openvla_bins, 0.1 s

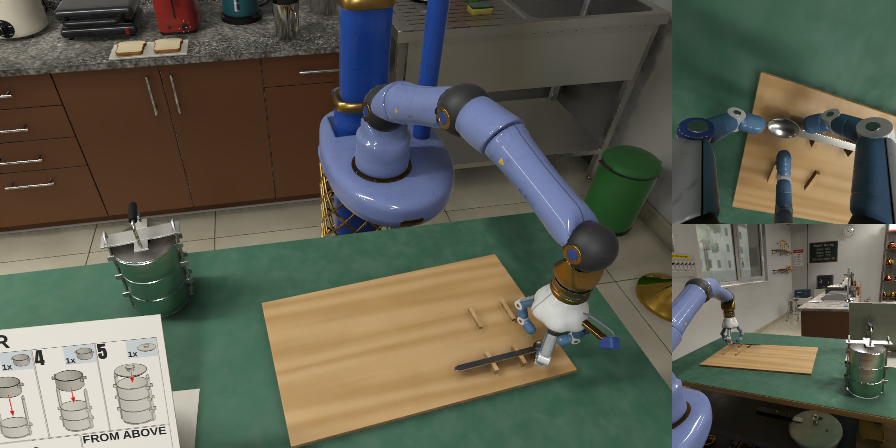R 375 218 903, 1 73 68, -100 4 -3, 46, tips 0 -31 133, 27 15 133, -27 15 133. Base. Camera 800, 0 -74 -67

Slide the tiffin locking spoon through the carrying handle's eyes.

129 128 129 128 128 128 83 128 128 128 128 128 128 128 128 128 128 128 128
